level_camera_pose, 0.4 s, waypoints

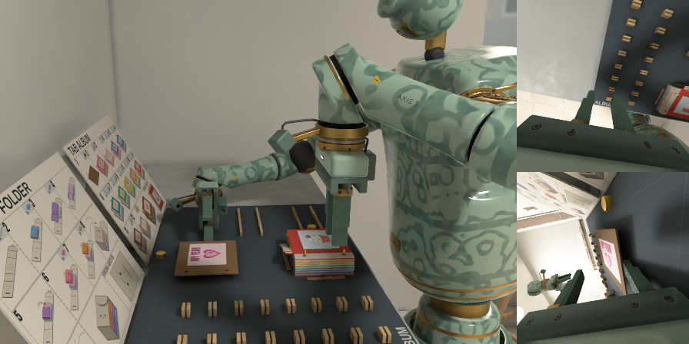R -113 430 1070, 7 27 -96, -2 96 27, 70. L 108 267 662, -1 100 0, -7 0 100, 30. Base. Camera 1266, 0 26 96, 100 0 0
R472608518507527404498596527070 L527567416499600500493500600030 B500500500

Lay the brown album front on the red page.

R472608517507527404497596527028
